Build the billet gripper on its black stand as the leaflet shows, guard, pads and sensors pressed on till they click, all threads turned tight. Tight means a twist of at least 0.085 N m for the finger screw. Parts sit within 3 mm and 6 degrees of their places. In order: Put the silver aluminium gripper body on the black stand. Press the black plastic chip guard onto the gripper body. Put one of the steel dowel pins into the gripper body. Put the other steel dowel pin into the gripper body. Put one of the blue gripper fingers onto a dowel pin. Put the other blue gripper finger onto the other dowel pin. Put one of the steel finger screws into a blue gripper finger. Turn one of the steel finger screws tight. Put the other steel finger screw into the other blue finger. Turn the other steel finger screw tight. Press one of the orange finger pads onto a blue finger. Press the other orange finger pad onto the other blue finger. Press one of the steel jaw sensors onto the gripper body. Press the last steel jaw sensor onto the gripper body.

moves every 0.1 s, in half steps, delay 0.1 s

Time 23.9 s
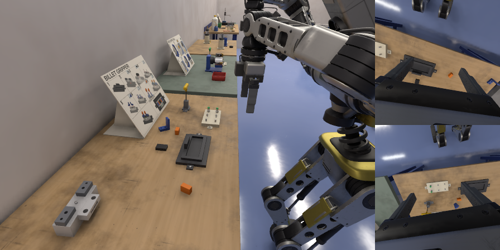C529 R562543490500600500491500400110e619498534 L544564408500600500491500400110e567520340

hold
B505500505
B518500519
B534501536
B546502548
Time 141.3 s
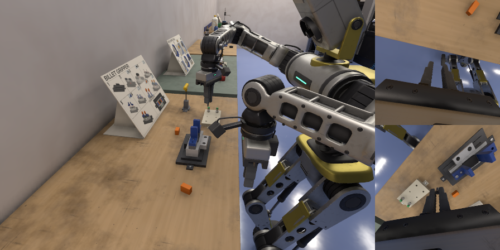C529 R519584458500600500443500418009e552526525 L535590352500600500518500598021e584542299

R455470383500422500500e448486387
R452484383499420501500
R453516387499420501500
R457546397499420501500
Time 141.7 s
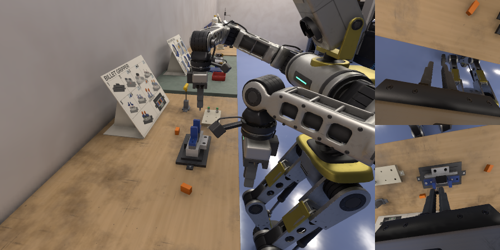C529 R509579433501600500498500400009e540524501 L535590352500600500518500598021e584542299

R469574424499426501500
R480590456499434501500
R489580483500452503500
R496556496500470503500
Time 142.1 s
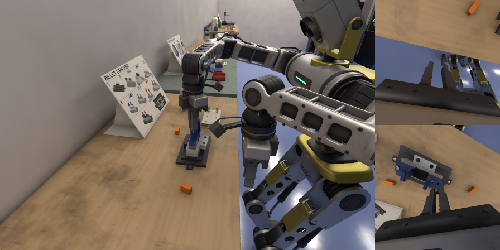C529 R504595418501600500548500412009e534535484 L535590352500600500518500598021e584542299

R499528499499486501500
hold
R499502501500500500500
hold
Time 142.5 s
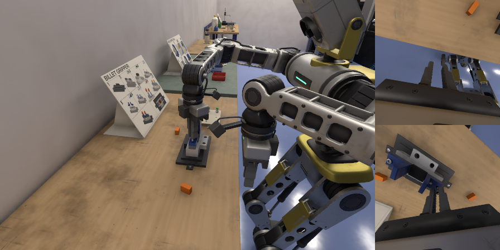C529 R503600418500600500556500417009e533539483 L535590352500600500518500598021e584542299

hold
R500500503
R500502503
R500504503
R500506500
R500508500
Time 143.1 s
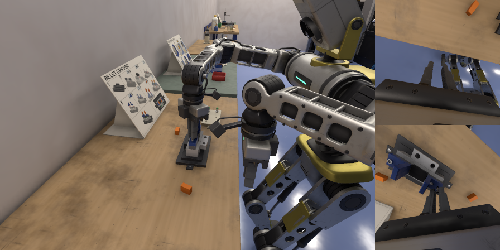C529 R503600419500600500556500417009e533539484 L535590352500600500518500598021e584542299

R500512500
hold
hold
hold
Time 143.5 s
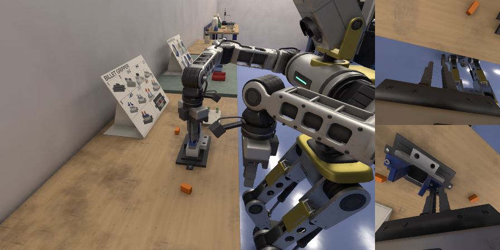C529 R503602419500600500556500417009e533540484 L535590352500600500518500598021e584542299

R500504500
R500510500
R499512501
R499510501
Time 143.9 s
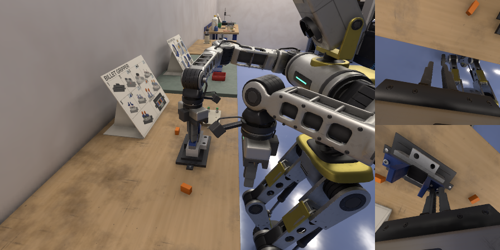C529 R503604419500600500556500417009e533541484 L535590352500600500518500598021e584542299

R498506504
hold
hold
R497502503500544500500e501490499
R497502503500588500500
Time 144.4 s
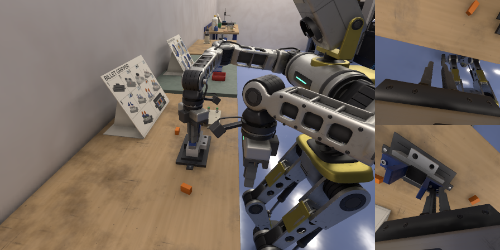C529 R503604418500600500556500417009e533541484 L535590352500600500518500598021e584542299

R497502503501606501500
R498502504501606501500
R498502504500606500500
R498502504500608500500
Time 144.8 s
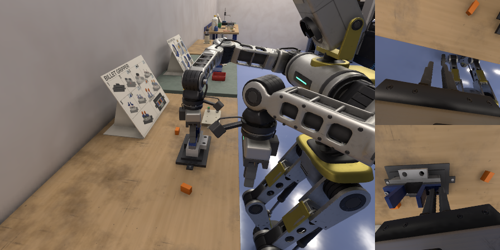C529 R503604418500600500490500401009e533539483 L535590352500600500518500598021e584542299

R498502504500608500500
R497502503501608499500e503484494
R498502504503608500500
R498502504501608501500
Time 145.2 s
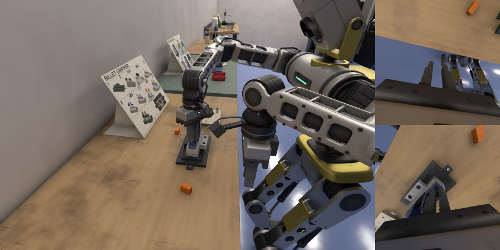C529 R503604418500600500423500437009e534537483 L535590352500600500518500598021e584542299

R498502504501606501500
R498502504501606499500
R498502504501608499500
R498502504501608501500
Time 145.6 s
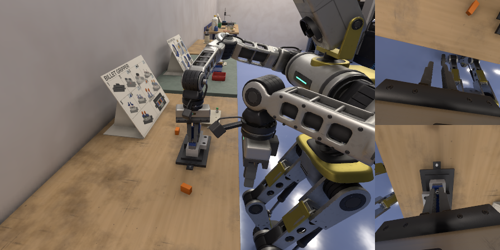C529 R503604418500600499400500509009e534534482 L535590352500600500518500598021e584542299

R498502504501606501500e504480490
R498502504503606500500
R498502504503608500500
R498502504501608499500
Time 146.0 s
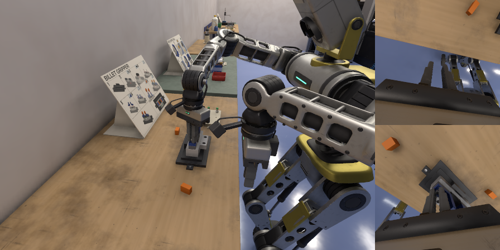C529 R503604418500600500436500577009e535531481 L535590352500600500518500598021e584542299

R498502504500608500500
R498502504503608500500
R498502504503606500500e507478485
R498502504503606500500
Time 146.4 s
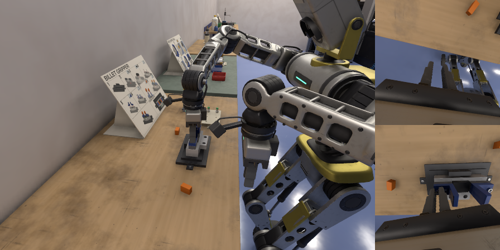C529 R503604418500600500509500600009e536528479 L535590352500600500518500598021e584542299

R498502504503608500500
R498502504500608500500
R498502504500608500500
R498502504503608500500
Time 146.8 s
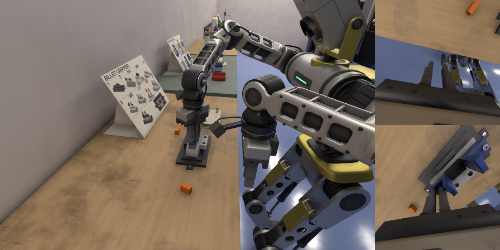C529 R503604418500600499577500564009e538523477 L535590352500600500518500598021e584542299

R498502504503606500500
R498502504501600499500e513478476
R498502504501564499500
hold
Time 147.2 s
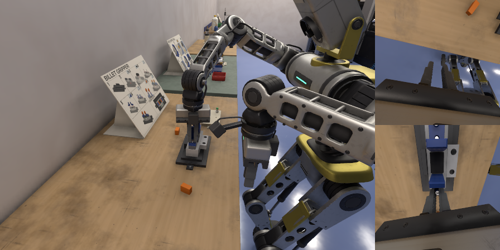C529 R503604418500600499600500494009e540519473 L535590352500600500518500598021e584542299

hold
R498502504501502501500
hold
hold
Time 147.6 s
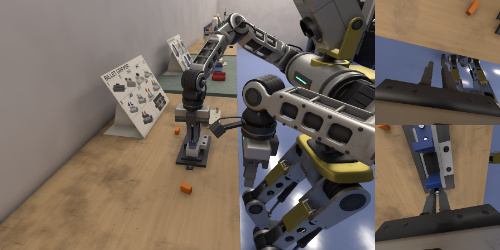C529 R503604418500600499599500483009e541518472 L535590352500600500518500598021e584542299

R498502504503500500510
R498502504503500500508
hold
R500500500500500500500
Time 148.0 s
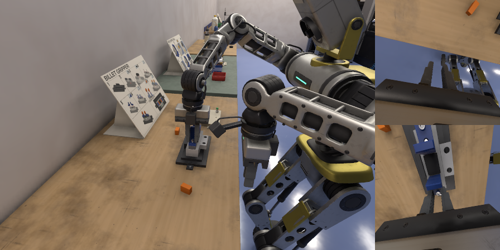C529 R503605419500600500598500483017e541518472 L535590352500600500518500598021e584542299

R500500497500492500500
R499500499500454500500
R500500500500414500500
R500500500499396499500
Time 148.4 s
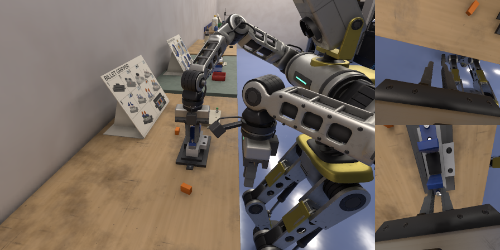C529 R503605419500600501600500497017e540519472 L535590352500600500518500598021e584542299

R500500500500392500500
R500500500500390500500
R501500499500390500500
R500500500500392500500
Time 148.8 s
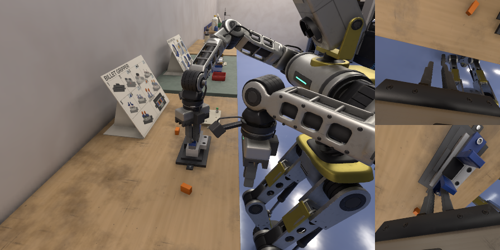C529 R503605419500600500573500569017e538524476 L535590352500600500518500598021e584542299

R500500500500392500500
R500500500500390500500
R500500500500390500500
R500500500500390500500
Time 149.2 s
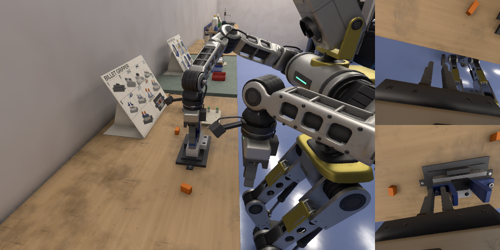C529 R503605419500600500501500600017e536528479 L535590352500600500518500598021e584542299

R500500500500390500500
R500500500499390499500e496512504
R500500500500392500500
R500498500500392500500
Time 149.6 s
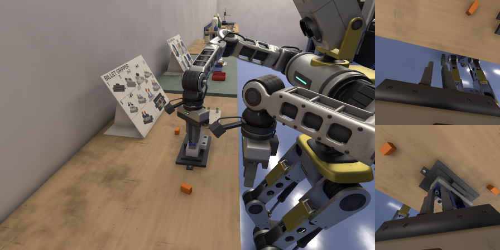C529 R503605419500600500428500569017e535532481 L535590352500600500518500598021e584542299

R501500499500390500500
R500500500500390500500
R500500500500390500500
R500500500500392500500
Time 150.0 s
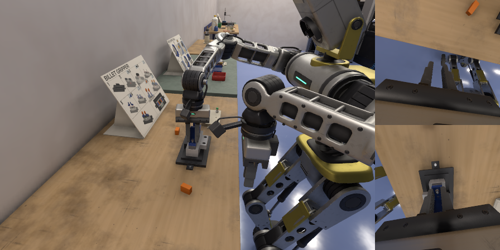C529 R503604419500600500400500496017e534535482 L535590352500600500518500598021e584542299

R500500500500392500500
R500500500501390499500
R500500500501390499500e499508499
R501500499500390500500
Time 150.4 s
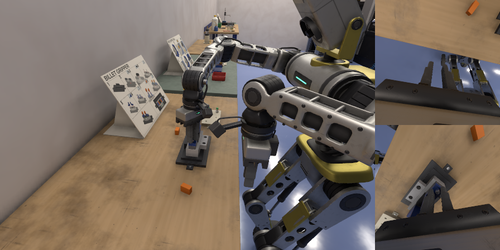C529 R503604419500600500434500425017e534538483 L535590352500600500518500598021e584542299

R500500500500390500500
R500500500500392500500
R500500500500392500500
R500500500500390500500
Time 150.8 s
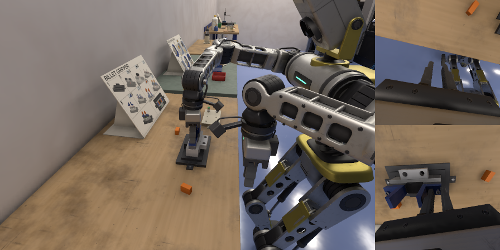C529 R503604419500600500508500400017e533540484 L535590352500600500518500598021e584542299

R500500500501398499483
R500500500500436500500
R499498501500476500500
hold
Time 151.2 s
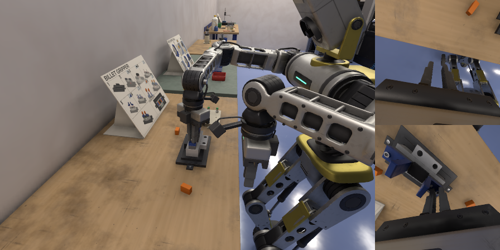C529 R504604418500600500569500428009e533542484 L535590352500600500518500598021e584542299

R499500501500508500500
R499500501500548500500e501488499
R499500501500590500500
R499500501500610500500
